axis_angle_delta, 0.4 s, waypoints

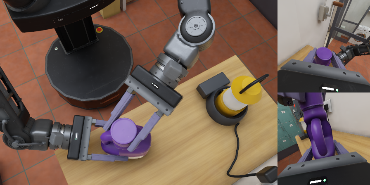R 700 -87 68, 52 81 -26, 84 -54 0, 73. L 705 -92 215, 32 -84 -44, -93 -36 -1, 57. Camera 793 -115 687, -30 20 -93, 49 87 3

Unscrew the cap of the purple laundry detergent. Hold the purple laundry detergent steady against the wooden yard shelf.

right position: 0.0 0.1 -0.2; rotation: -0.71 0.67 -0.21 0.2; gripper: 6.3
left position: 0.1 -0.1 0.0; rotation: -0.02 -0.02 1.00 15.2; gripper: 4.7
